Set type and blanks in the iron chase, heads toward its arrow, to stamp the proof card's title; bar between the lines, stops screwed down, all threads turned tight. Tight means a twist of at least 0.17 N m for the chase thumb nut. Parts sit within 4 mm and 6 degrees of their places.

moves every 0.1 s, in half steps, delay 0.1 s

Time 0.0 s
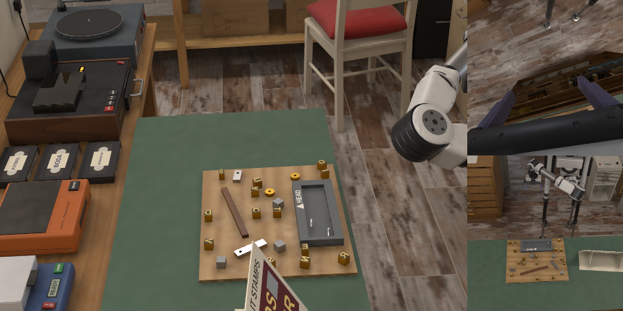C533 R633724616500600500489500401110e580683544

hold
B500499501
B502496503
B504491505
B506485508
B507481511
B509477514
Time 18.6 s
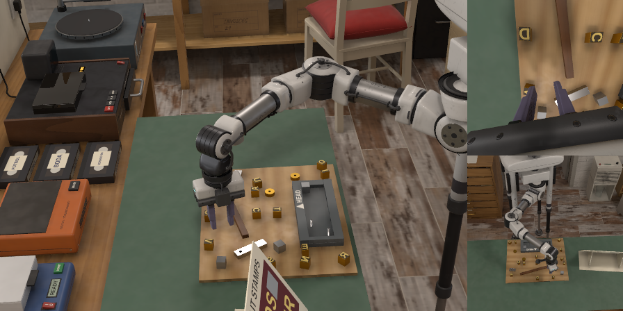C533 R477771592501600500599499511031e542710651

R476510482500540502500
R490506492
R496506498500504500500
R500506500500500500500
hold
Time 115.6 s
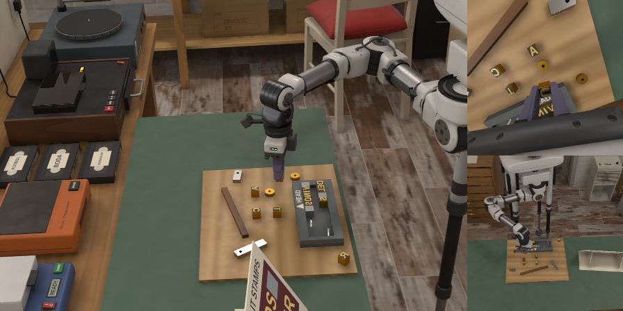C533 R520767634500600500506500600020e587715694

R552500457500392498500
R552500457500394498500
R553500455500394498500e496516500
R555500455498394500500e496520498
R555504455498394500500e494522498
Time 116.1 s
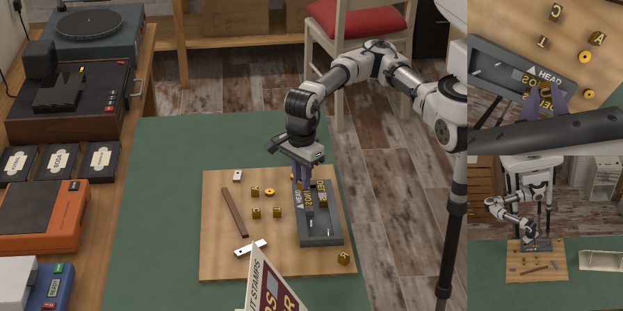C533 R533767623500600500422500563020e587718694

R550508459500400498500
R542508464500412498500
R530508474500436498500
R518504484500462500500
R508504492500484500500
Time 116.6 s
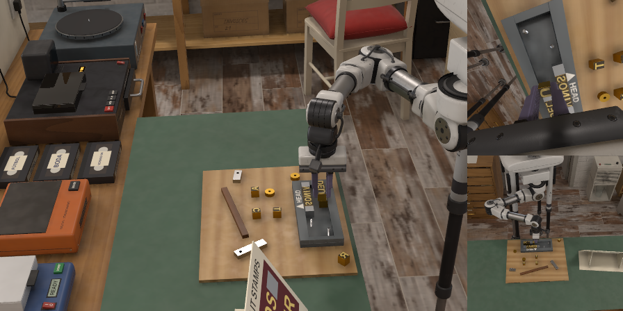C533 R543769614500600500400500500020e584721693

R504506498
R500506500
hold
R500500500
hold
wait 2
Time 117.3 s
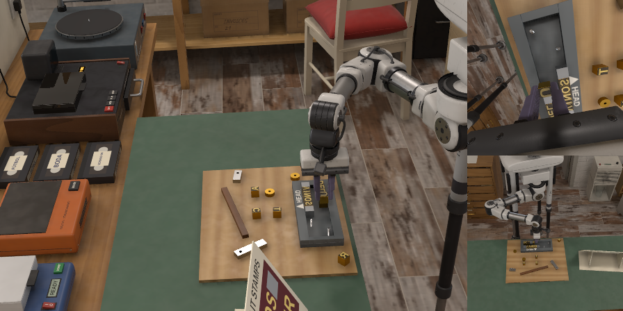C533 R543770614500600500400500499020e585721693

R500510500
R500522500498500502500
R500530500
R500528500
R502520502
R504512504
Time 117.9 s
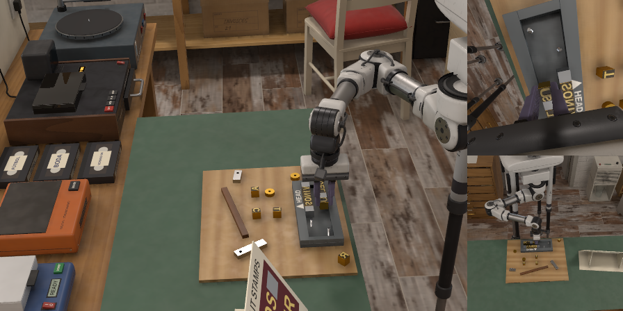C533 R543775614499600499400499499020e586725693

R502506504
R502504502500500500510
R502502500500500498508
R502502500
hold
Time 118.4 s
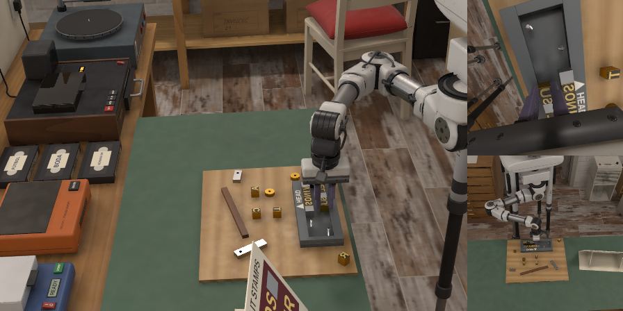C533 R544777615500600499400500499021e587725694

hold
hold
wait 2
R500482500
R500466498500502500500
R502466480500510500500
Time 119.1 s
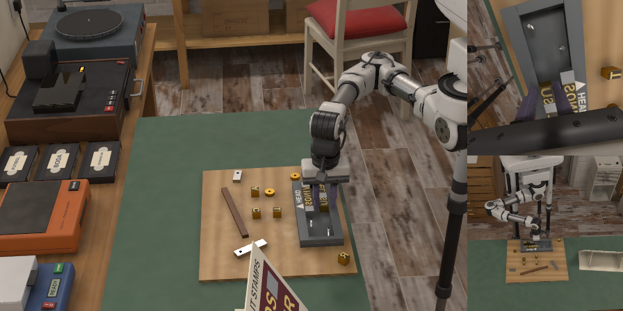C533 R544775615500600499400500499028e586724694

R504476456500522500504
R509486420502540500500
R513492392502556500500
R515498376500564500500
R515504376500564500500e387486407
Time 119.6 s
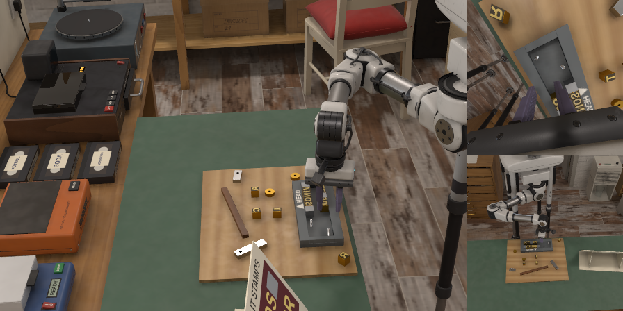C533 R546770597500600500405500531032e565717681

R515510380500562500500
R513512390500558500500
R511510418498544500500
R507508452498526500500
R502506480498512500500
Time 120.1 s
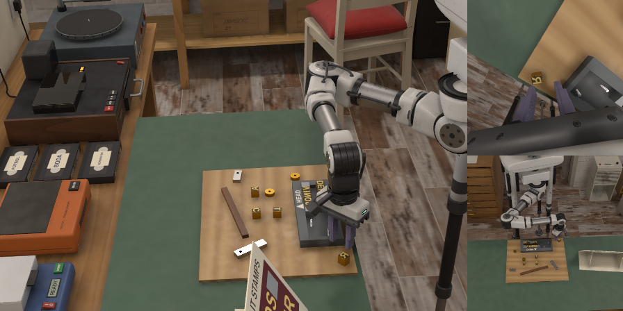C533 R549772571500600500429500571032e546715659

R500506494
R500506500
R500504500
R500502500
hold
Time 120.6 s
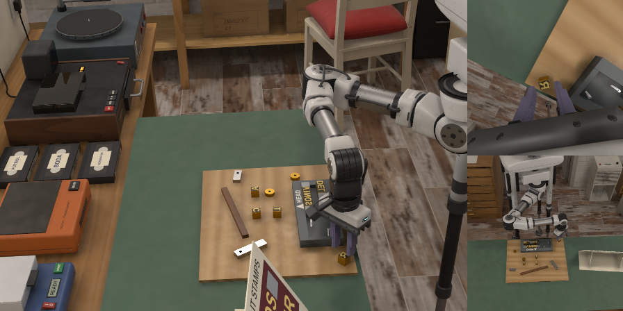C533 R549773569500600500431501573032e546716659

hold
R500510500
R498522498500500502500
R500528498
R500526500
R500518500
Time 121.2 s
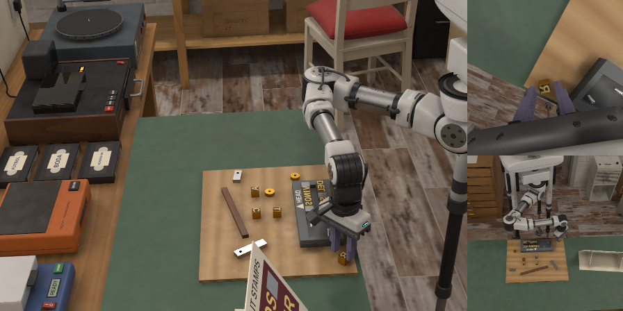C533 R549778569500600500431500573032e545718659

R500510500
R500504500
R500502500
hold
R500500500500500500468
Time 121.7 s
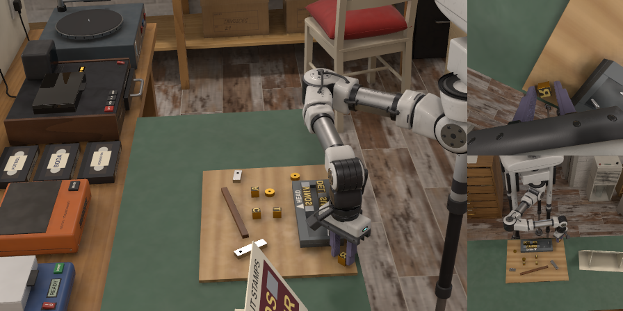C533 R549780569500600500431500573032e545719659

hold
R500500500
hold
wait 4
R500488500
R500474500
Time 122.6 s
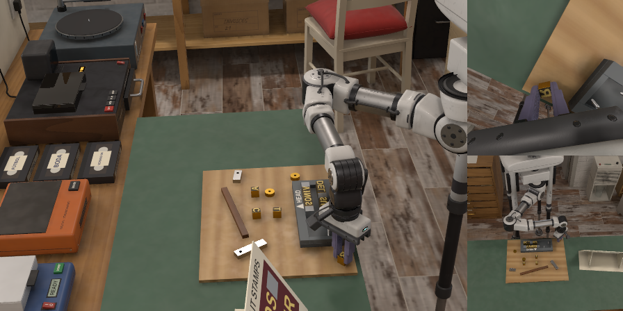C533 R549780569500600500431500573020e545718659

R500458500
R500450502500498500500
R496454518500488500500
R494464540500476500500e528496540
R489476572500460498500e549512567
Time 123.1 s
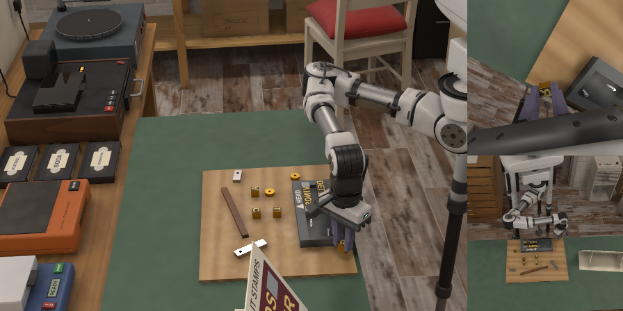C533 R548769571499600500427500569020e548714662

R487486596502446498500
R485496608500438498500
R485502610500436500500
R485506606500438500500
R487508598502442500500
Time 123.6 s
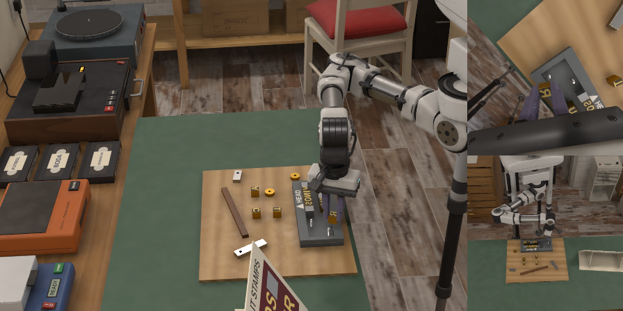C533 R545767596500600499404500526020e570720685

R489508572502456500500
R494506544502474500500
R496506518502488500500
R498506506
R500506500e498512498
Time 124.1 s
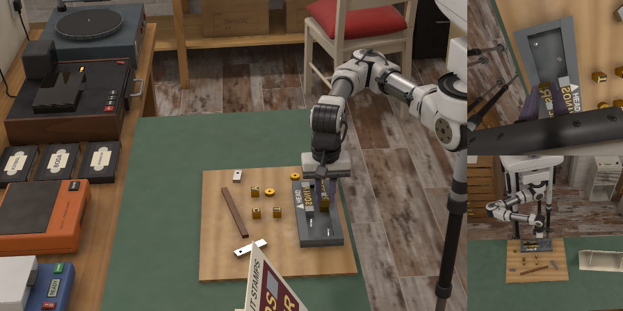C533 R543769610500600500400500499020e580722690

Re498512498
hold
hold
hold
hold
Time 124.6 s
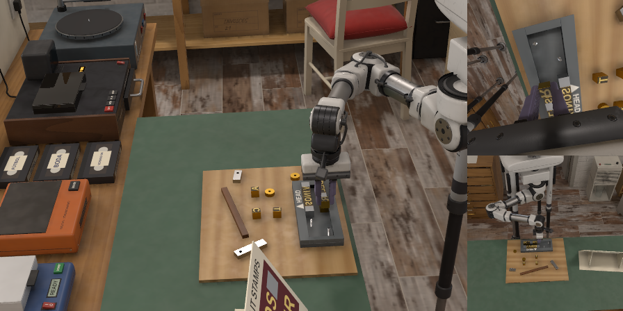C533 R543770610500600500400500499020e579724690

R500510500498500500500
R500522502
R500528502
R500528500
R502522502
R504514504
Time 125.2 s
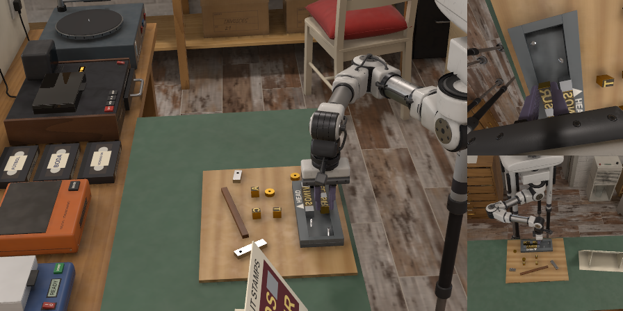C533 R543775610500600500400500499020e581727691

R502506504
R502502502500500500510
R502502502500500500508
hold
hold
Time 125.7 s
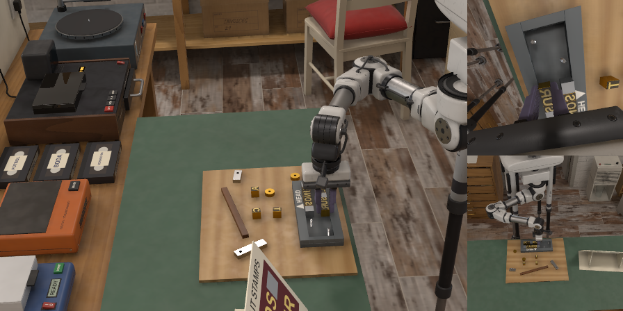C533 R544777610499600499400499499021e582728691

hold
hold
hold
hold
R500482500
R496466500
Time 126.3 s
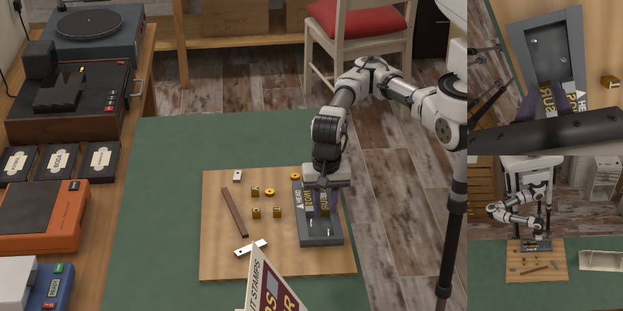C533 R544776610500600499400500499028e582727691

R480466500500498500500
R458478502500494500500
R426486503500490500500
R400492503500486500500
R386496505500484500500
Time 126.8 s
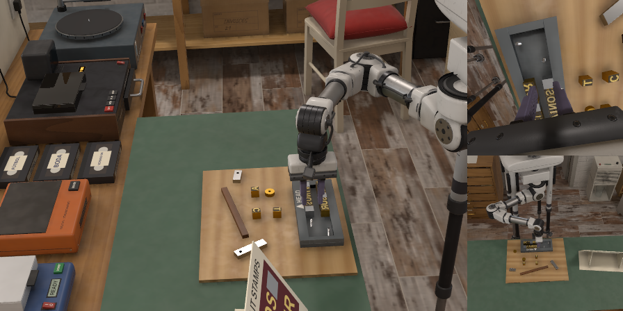C533 R530770611500600499400500493028e575723688

R384502505502484500500
R384506505502484500500
R384510505500484500500e443504453
R388514505500484500500e448510455
R396518503500486502500
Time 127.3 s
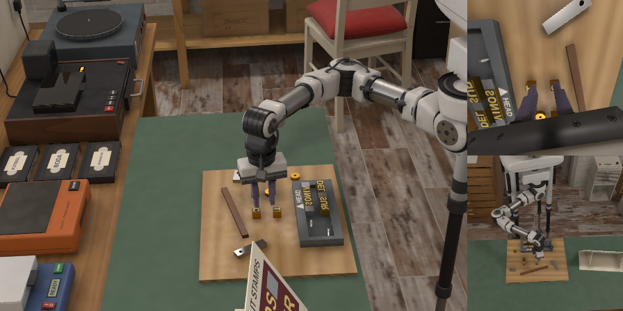C533 R501771613501600500402501479028e561723677

R424518501502490502500
R454512501502494502500
R480510502
R492508502
R498506500
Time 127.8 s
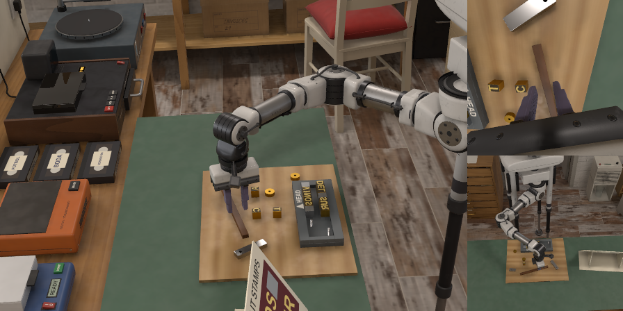C533 R489774613501600500404501474028e556723672

hold
hold
hold
R500514500498500502500
R500528498
R500534500498500502500
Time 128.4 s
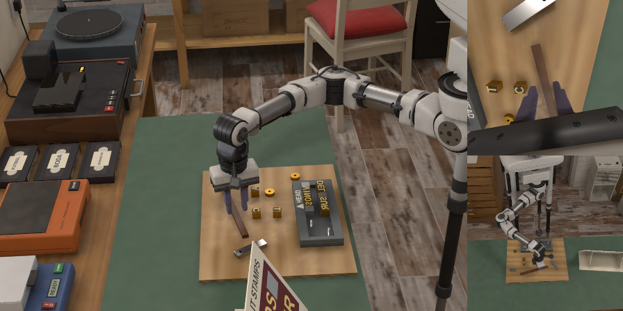C533 R489776613500600500404500474028e556725672

R500530500
R502522500
R500512500
R500506500
hold
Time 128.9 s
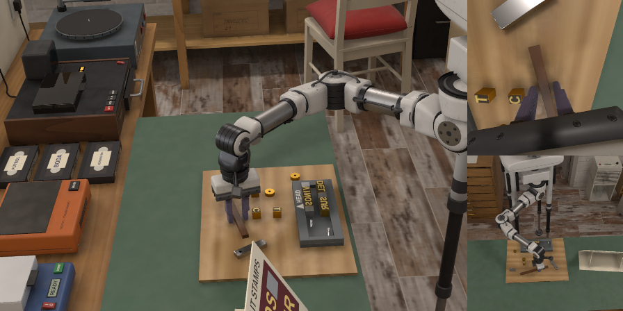C533 R489782613499600499404499474028e557727673

R500500500
R500500500500500500472
hold
hold
hold
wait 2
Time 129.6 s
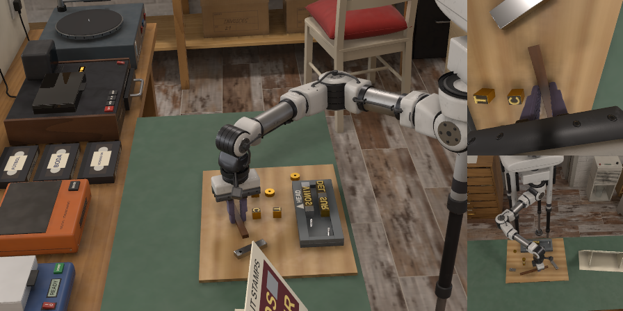C533 R489782613499600499404499474015e557728673

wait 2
R500488500
R500472500
R498456500
R502450500
R522456496502504494500
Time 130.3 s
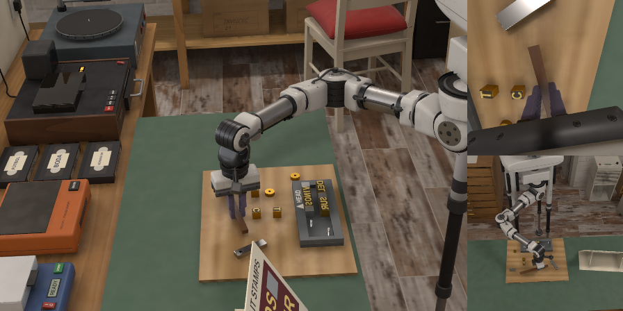C533 R489775613499600499404499474015e556724673

R548464493502508490500
R586476489502512482500
R618484485502516476500
R634494481502520472500
R634500482504520470500
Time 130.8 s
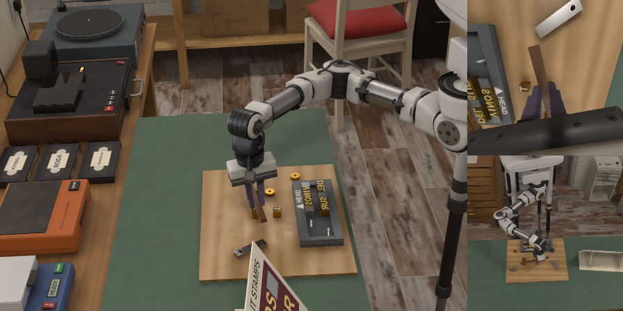C533 R509769610512599500402512483015e561721677

R630504483504520470500
R620506483504518472500
R590506487504512478500
R556506491502506486500
R524506496502504494500
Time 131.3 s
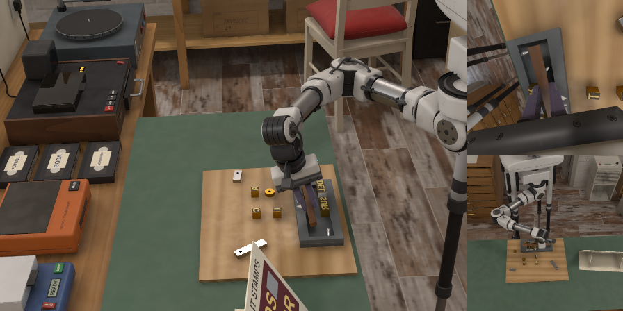C533 R538770606533594501406533498015e565723681

R508508498500502498500
hold
R500504500
hold
hold
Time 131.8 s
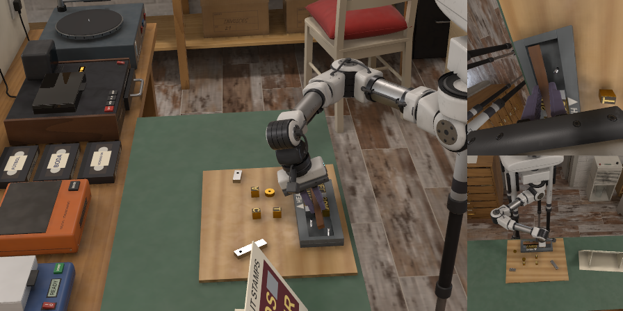C533 R539772606534594500406534499015e566723681

hold
R500504500e500494500
R498508500e502482504
R498510500498500500500e500480504
R500508500e502484502
R500504500e500490500
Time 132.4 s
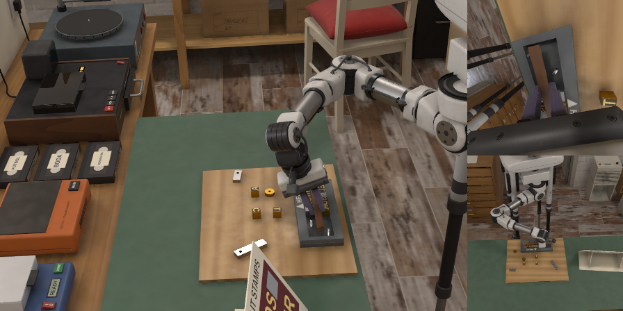C533 R539773606534594500406534499015e566720682

R500504500e502494502
R498502500500500502500e502496502
R496500500500498506500e504498504
R496500500500498516500
R498502500500498524500
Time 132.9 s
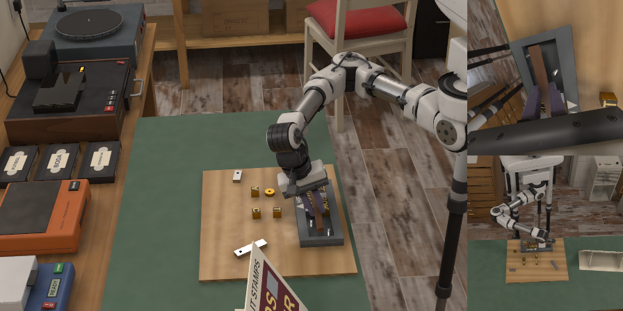C533 R539774606532595500405532499015e567719682

R498506500500498530500
R498506500500500532500
R498508500500500532500
R500510500500500530500
R500512500502500520500
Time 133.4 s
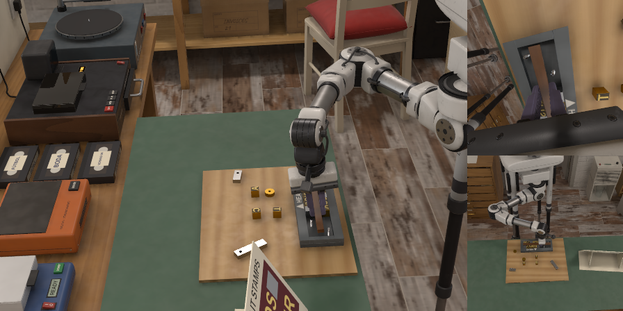C533 R539775606506600500400506499015e573718687

R500512500
R500508496
R500504494
R500506496
R500508500496500500500
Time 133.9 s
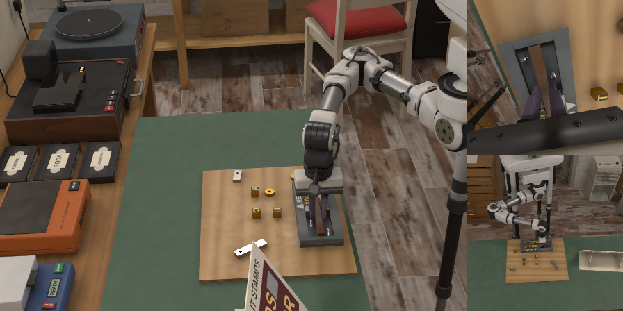C533 R539777605500600501400500499015e573718687

R500510500
R500510502
hold
hold
hold
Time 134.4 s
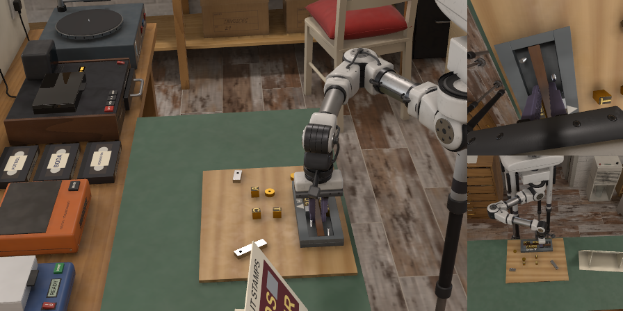C533 R539779605500600499400500499015e574720687

R500500500500500500510
R500500500500500500507
hold
hold
hold
hold
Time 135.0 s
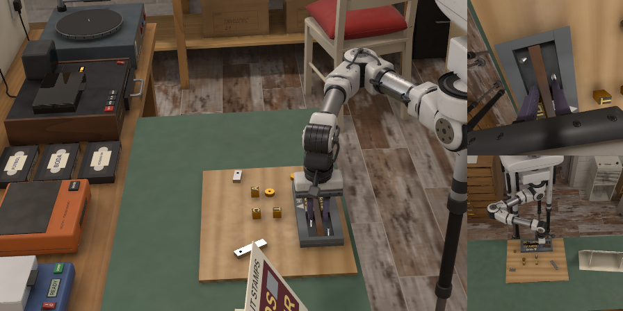C533 R539779605500600499400500499022e574720688

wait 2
R500484500
R500470500
R500464500
R498470502500504500500
R490476510500518500500
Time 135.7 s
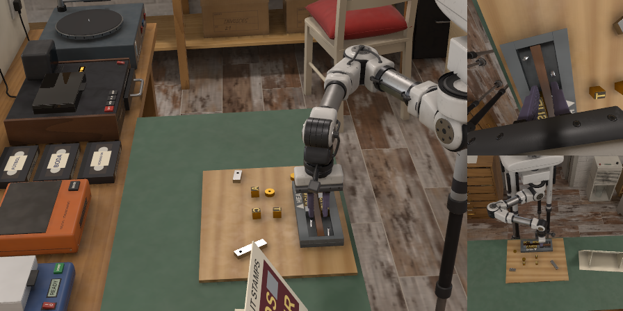C533 R539774605500600499400500499022e575716688

R482480522500536500510
R466484538500564500500
R453490551500590500500
R445496559500606500500e522492510
R443500561502610500500e518496510
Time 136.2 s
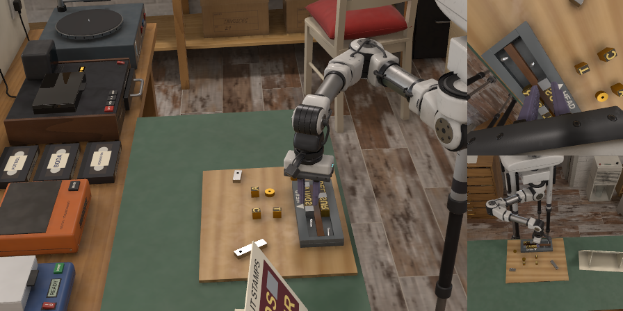C533 R531770614500600499413500549031e579713690

R441500563502610500500
R441500563502610500500
R443500563500610500500
R443500561500610500500
R443500561502610500500
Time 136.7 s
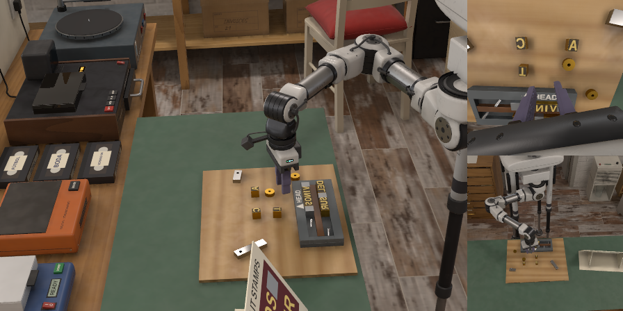C533 R516770630500600499492501600032e582711691

R443500561502610500500
R443502563502610500500e492500496
R443502563502608502500
R443504561502608502500
R443508561502608500500
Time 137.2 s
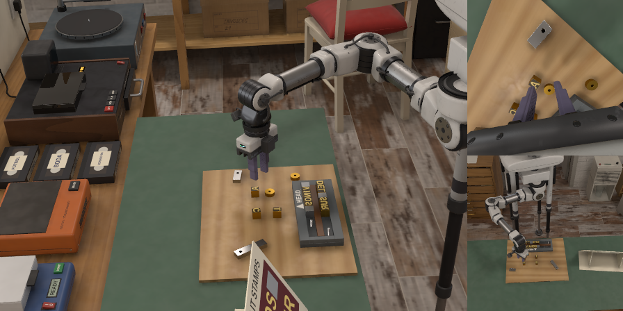C533 R502770646500600499578500562032e579710690

R447514557502602500500
R453516549502590500500
R468514536502566502500
R480512522502540502500
R490510510500518500500
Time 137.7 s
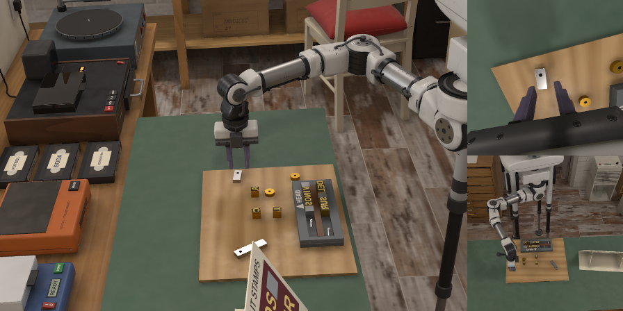C533 R491773659500600500600500491032e575710687

R496508504
R500506500
hold
hold
hold
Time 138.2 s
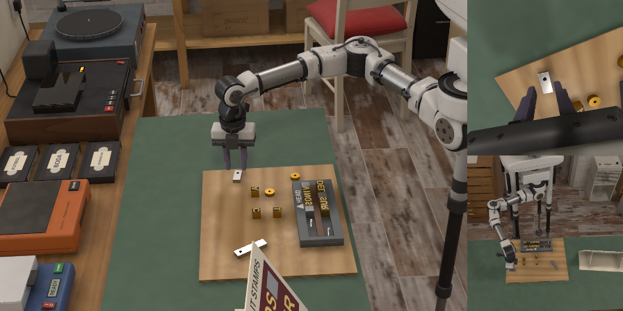C533 R490775659500600500599500486032e574711687

R502512500500498502500
R504522498
R504528498500498502500
R500524498
R500518500
R500510500
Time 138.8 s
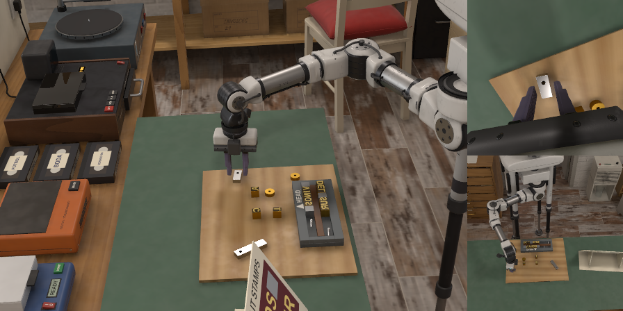C533 R490780659499600499599501488032e575714688

hold
R500502500
R500500500500500500468
hold
R500500500
hold
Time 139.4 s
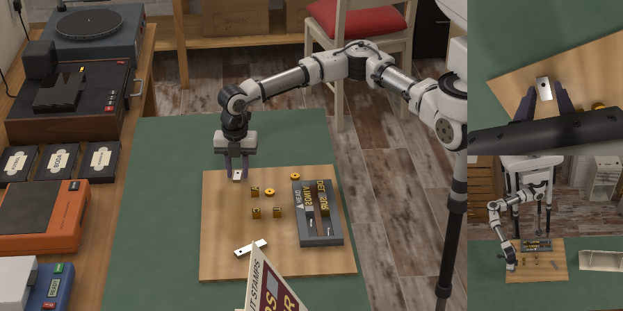C533 R490781659499600500599501488021e575714688

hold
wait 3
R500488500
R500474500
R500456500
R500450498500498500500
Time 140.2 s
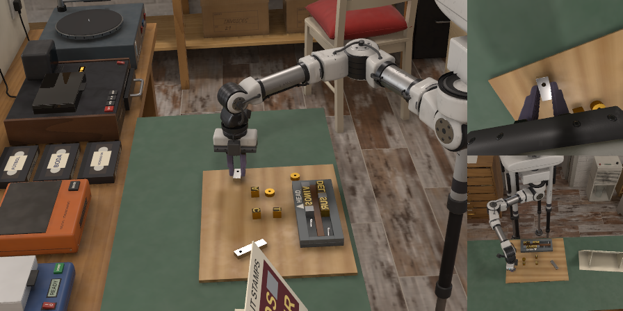C533 R490776659499600500599501488020e575712688

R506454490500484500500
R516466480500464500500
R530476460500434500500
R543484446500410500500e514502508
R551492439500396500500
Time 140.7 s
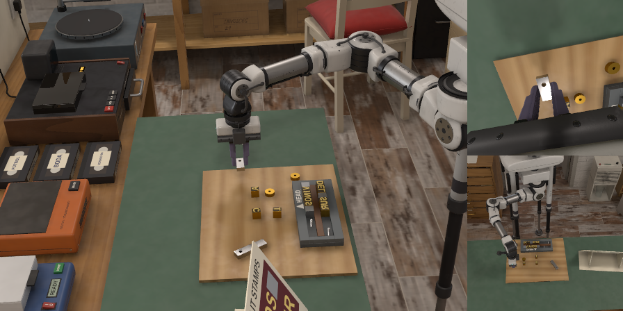C533 R495768653499600500598501521020e578708689

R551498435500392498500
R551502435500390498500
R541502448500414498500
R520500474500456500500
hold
